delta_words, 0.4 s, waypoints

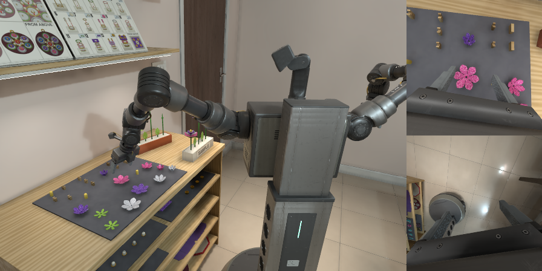R 883 470 1297, 0 100 0, 100 0 1, 110. L -360 579 1024, -37 88 28, 60 0 80, 82. Base. Camera 654, 0 38 92, 100 -1 0

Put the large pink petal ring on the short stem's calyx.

R right 0 L left 2 down 17 near 18 tipaway 0 open 3 B500500500
